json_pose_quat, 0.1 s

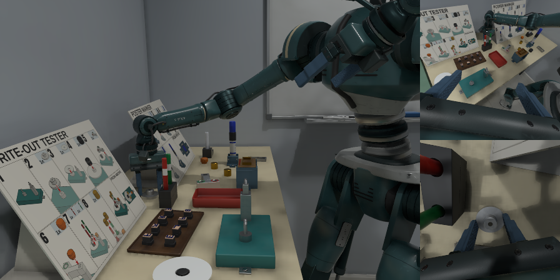R 528 -399 21, 0 1 -100, 99 -15 0, 50. L 321 133 370, 24 -76 -61, -97 -25 -6, 110. Base. Camera 804 661 402, -41 -89 -20, -90 43 -3
{"right": {"position": [0.528, -0.399, 0.021], "rotation": [0.004, -0.760, -0.650, -0.002], "gripper": 0.050}, "left": {"position": [0.321, 0.133, 0.370], "rotation": [0.249, 0.701, -0.559, 0.367], "gripper": 0.110}, "base": [0.000, 0.000, 0.000]}

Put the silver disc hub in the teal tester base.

{"right": {"position": [0.528, -0.399, 0.022], "gripper": 0.010}}
